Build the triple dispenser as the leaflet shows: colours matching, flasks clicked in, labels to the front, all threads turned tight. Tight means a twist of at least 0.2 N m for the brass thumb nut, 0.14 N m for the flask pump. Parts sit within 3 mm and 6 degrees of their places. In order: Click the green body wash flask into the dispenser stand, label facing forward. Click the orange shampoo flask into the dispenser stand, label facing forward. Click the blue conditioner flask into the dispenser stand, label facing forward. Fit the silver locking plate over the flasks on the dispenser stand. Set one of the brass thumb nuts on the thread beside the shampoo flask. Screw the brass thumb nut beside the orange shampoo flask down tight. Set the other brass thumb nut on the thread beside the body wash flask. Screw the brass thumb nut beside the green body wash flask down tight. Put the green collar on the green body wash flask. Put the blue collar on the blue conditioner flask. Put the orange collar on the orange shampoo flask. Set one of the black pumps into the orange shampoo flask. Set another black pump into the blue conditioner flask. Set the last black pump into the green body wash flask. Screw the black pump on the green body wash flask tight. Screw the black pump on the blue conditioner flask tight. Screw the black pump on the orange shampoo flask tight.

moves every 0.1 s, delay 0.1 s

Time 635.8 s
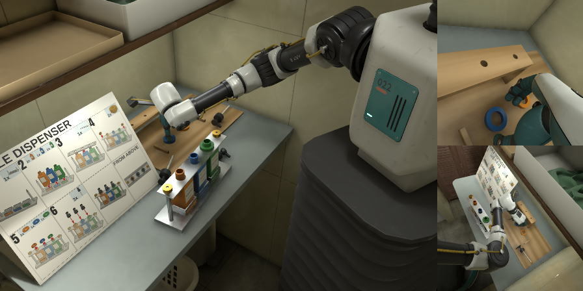C539 R462689502499600500502500600054t515513625i524581626m506582625r490540566l478539559e541626495

hold
R501499499500500500500
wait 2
R501499499500499500500
R502501499
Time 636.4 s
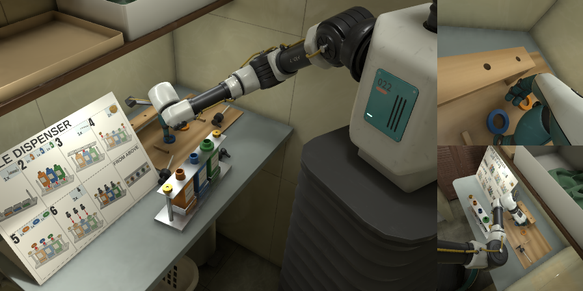C539 R461689503500600500502500600054t515513625i524581626m506582625r490540566l478539559e540627493

R503504498
R502507498
R501508499
R500509499
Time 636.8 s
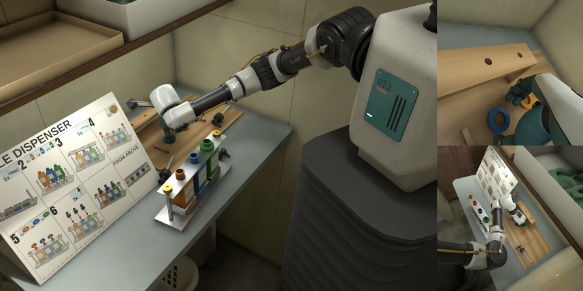C539 R462691503500600500501500600054t515513625i524581626m506582625r490540566l478539559e541628493

R500507499
R500505499
hold
R501500499
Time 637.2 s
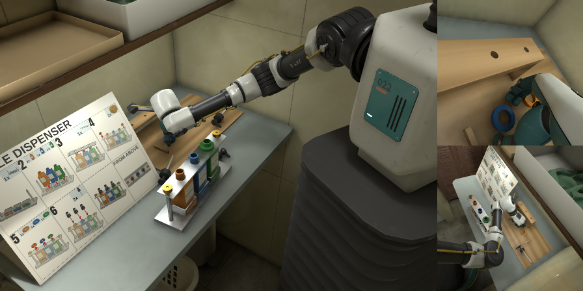C539 R462694503500600500501500600054t515513625i524581626m506582625r490540566l478539559e541632490

hold
hold
Rt500505500i500495500m500495500
hold
Ri500495500m500495500
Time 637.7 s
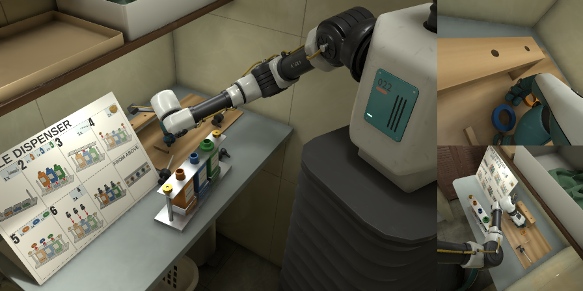C539 R462695503500600500501500600052t515513625i524581626m506581625r490540566l478539559e541632490

Rt500504500i500494500m500495500
Rt500505500i500494500m500495500
Ri500494500m500495500
Rt500505500i500493500m500495500
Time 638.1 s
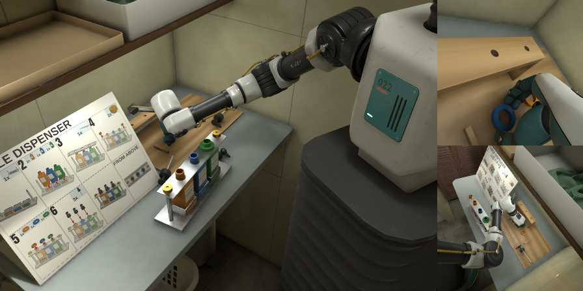C539 R462695503500600500501500600041t515518625i524574626m506573625r490540566l478539559e541632490

Rt500501500i500493500m500495500
Rt500503499i500497499m500499499
Rt500508499i499496499m500498499r500501499
Rt501514497i499495498m500497498r500500497l501500497
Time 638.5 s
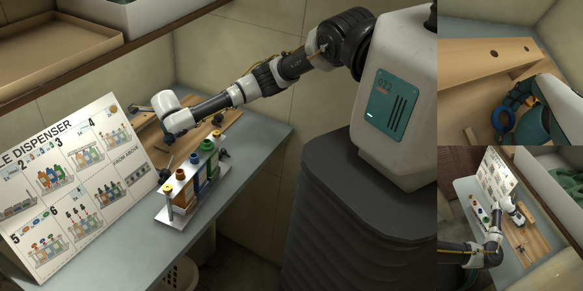C539 R462695503500600500501500600038t515518625i524571626m506570625r490540566l478539559e541632490

Rt501515498i499494499m500495499
Ri499493499r500500497
Rt501513498m500494499r500500497l501500498
Ri499492498m500494498r500500497l501501498
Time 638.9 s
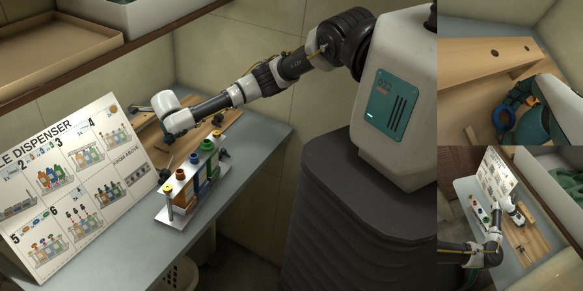C539 R462695503500600500501500600036t515520625i524571626m506571625r490540563l479539556e541632490

hold
Rr500500497l500500498
R500497499
R500492499r500501497l500500498
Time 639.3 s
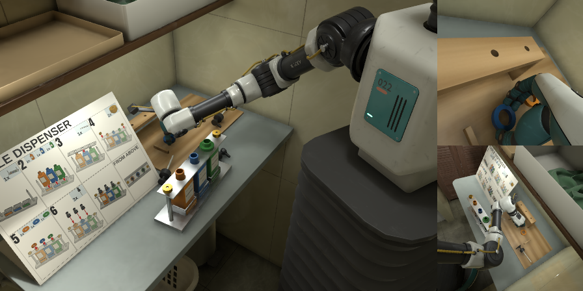C539 R462695503500600500501500600035t515520625i524571626m506570625r491540560l479540554e541632490

R500485499501499501500
R502482496502497504500
R503481489504492506500r499501499l500501499
R503477476503485504500
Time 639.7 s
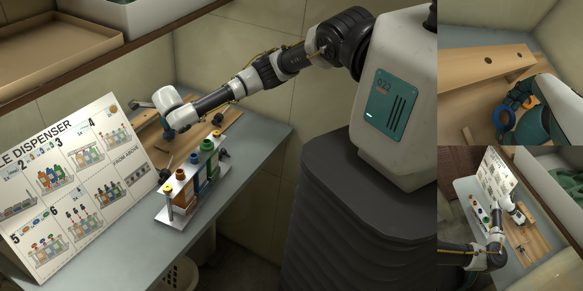C539 R462690502496600502498498600035t515520625i524571625m506570625r491541557l479540552e542628494

R502472463502480501500
R500469453501477497500t502513497r500502499l500501499
R498469449501475495500
R496468447500474495500
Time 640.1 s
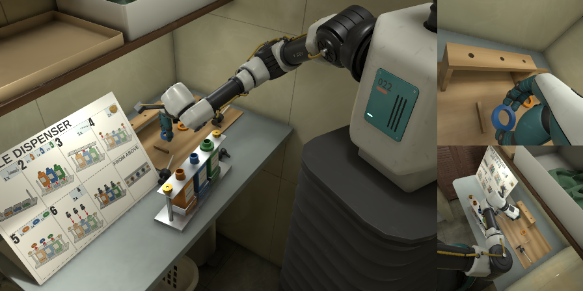C539 R462680489494600504473495596035t515520625i524571625m506570625r490542556l478541551e544622499

R496468447499473495500
R497469448499473496500
R497468448499473497500
R497468447499473498500
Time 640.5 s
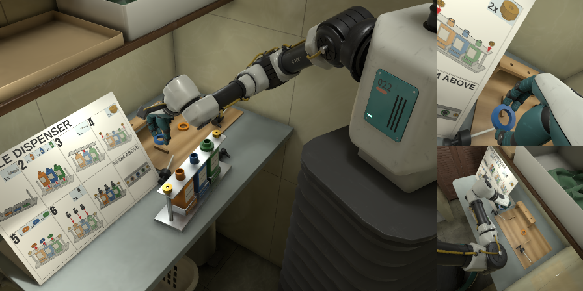C539 R461666465500600502435499576035t516520624i524571625m506570625r490543556l478542551e542628494

R497468447498472498500
R497468446498471499500
R496468448499471500500
R497470451499473501500
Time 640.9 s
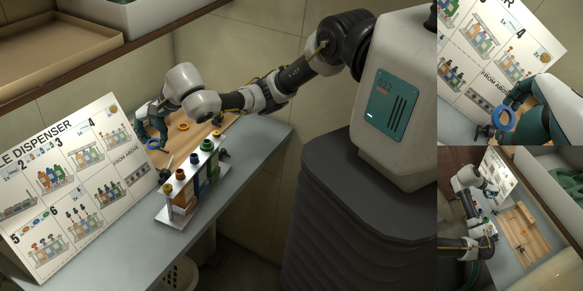C539 R459653443502600500410502544035t516520624i524571625m506570625r490543556l478542551e538640479

R497473456499476502500
R498479465499481502500
R499485475499486501500
R500492488
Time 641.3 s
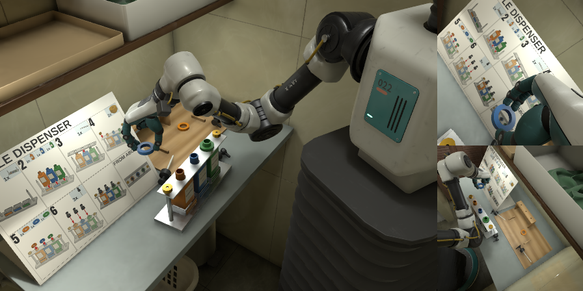C539 R458643427500600499401500514035t516520624i524571625m506570625r490543556l478542551e532647459

R501496496500498500500
hold
hold
B500501498
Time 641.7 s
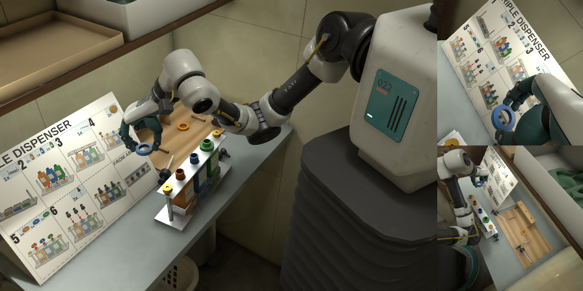C539 R458642426500600499400500510035t516520624i524571625m506570625r490543556l478542551e531648456

Rt500513498i499493499 B500504491
B501508478
B501513464
B502519451
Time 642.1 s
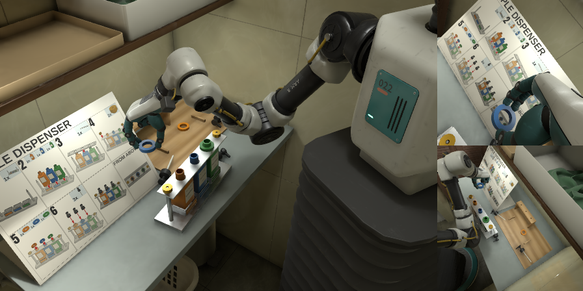C539 R460642430500600499401500514035t515520624i524571626m506570625r490543556l478542551e533648456

B502523441
B503525434
R500499498 B503527428
B503528426
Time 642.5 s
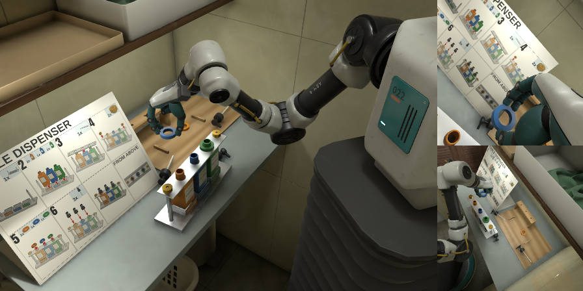C539 R470641441499600499404500530035t515520624i524571626m506570625r490543556l478542551e548648456

B504528425
B504527429
B503525435
B502522443
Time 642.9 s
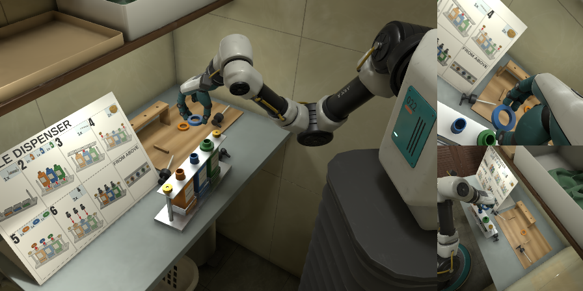C539 R489642457499600499415500552035t515520624i524571626m506570625r490543556l478542551e566648453

B502517455
B501512467
B500507480
hold
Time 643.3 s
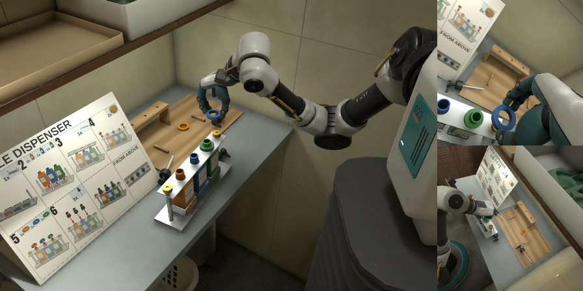C539 R500642462499600499421500562035t515520624i524571626m506570625r490543556l478542551e578647450

hold
hold
Rt502513498
hold
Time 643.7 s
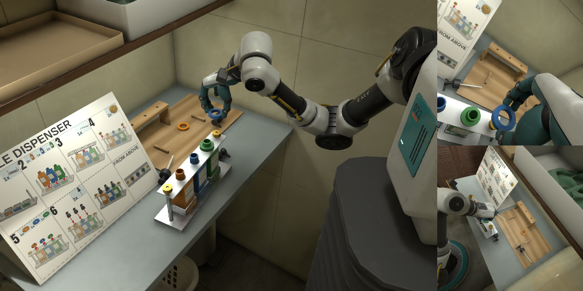C539 R501642463499600499422500563035t515520624i524571626m506570625r490543556l478542551e579648449

hold
hold
hold
hold
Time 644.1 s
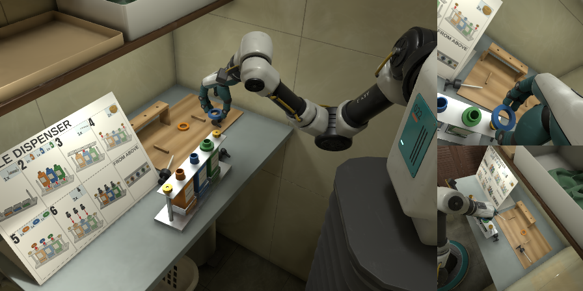C539 R501642463499600499422500563036t515520625i524571626m506570625r490543556l478542551e579648449

R495504491500495500500
R488510482499490500500
R480517472498484501500
R476522466498481501500
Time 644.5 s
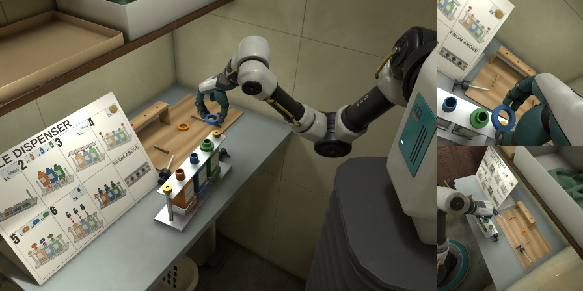C539 R498645459499600498416500555036t515520625i524571626m506570625r490543556l478542551e577650444

R476524465498480502500
R478522468499481502500
R484517477500485502500
R490512484500489501500
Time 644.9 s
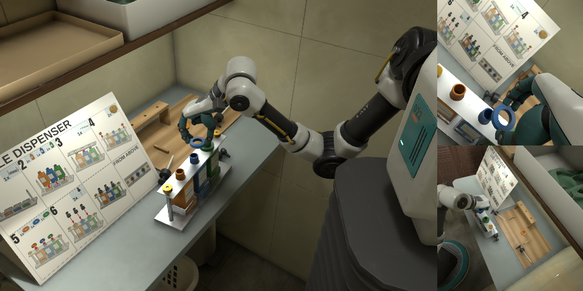C539 R488655445498600496404500530036t515520625i524571626m506570625r490543556l478542551e574654430

R496508492501492499500
R499506496502494499500
R500503498502496499500
hold
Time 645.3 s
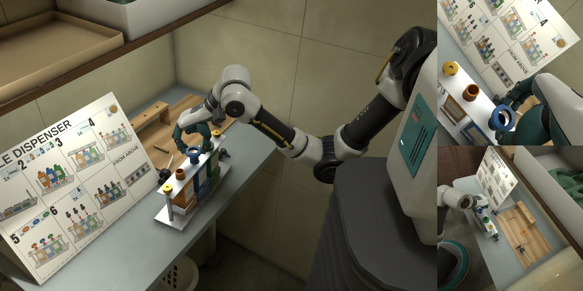C539 R486659443500600498402500519036t515520625i524571626m506570625r490543556l478542551e573655426

hold
hold
hold
R501498499
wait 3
R501499499
R501501499
R501502499
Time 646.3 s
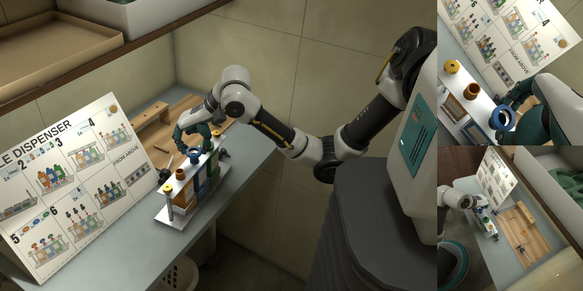C539 R486659443500600498402500518036t515520625i524571626m506570625r490543556l478542551e574655426

R501503499
R500504499
R500504498
R500504498
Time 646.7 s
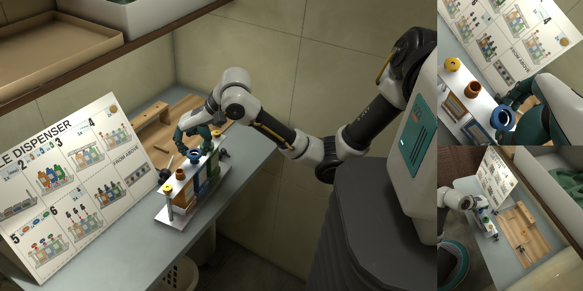C539 R486661443500600498402500518036t515520625i524571626m506570625r490543556l478542551e575655426

R501504499
R501505499500500501500
R500504499
R500504499
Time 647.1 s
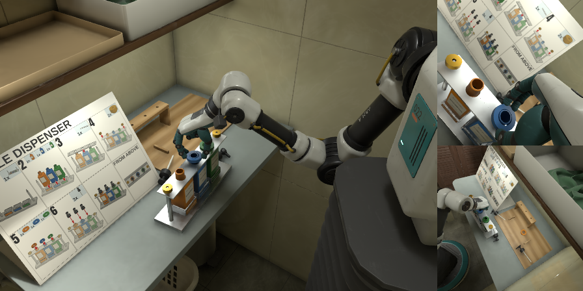C539 R486663443500600498402500518036t515520625i524571626m506570625r490543556l478542551e576656426

R500504499
R501505499
R501505499
R500504499
